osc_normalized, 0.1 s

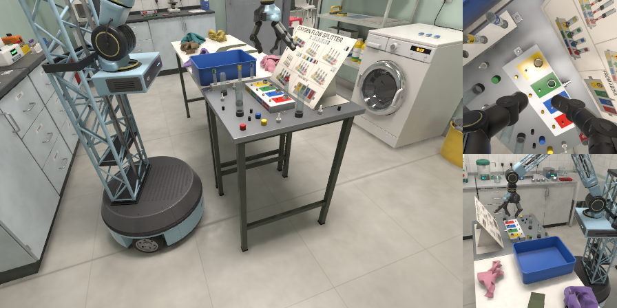R 702 80 1008, 1 0 -100, 94 -33 1, 31, tips 0 -28 176, 30 123 158, 0 26 178, -30 123 158. Base. Camera 518 -1096 1290, -1 80 -60, 100 -3 -5

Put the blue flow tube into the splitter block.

[-0.057, 0.139, -0.031, 0.000, 0.013, 0.008, 0.59, 0.000, 0.000, 0.000, 0.000, 0.000, 0.000, 0.000, 0.000, 0.000, 0.000, 0.000, 0.000, 0.000, 0.000, 0.000]
